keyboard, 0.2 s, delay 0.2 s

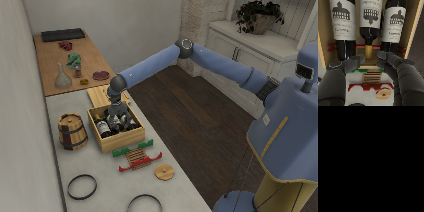R -192 954 1104, 8 99 9, 88 -12 47, 32, tips 0 -28 177, 15 26 178, -15 27 178. Base. Camera 1101, 3 59 81, 100 -5 0

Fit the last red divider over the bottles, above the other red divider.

> d2 r7 s4 q3 x11 thumb 0 3 0 index 0 -3 0 middle 0 -2 0
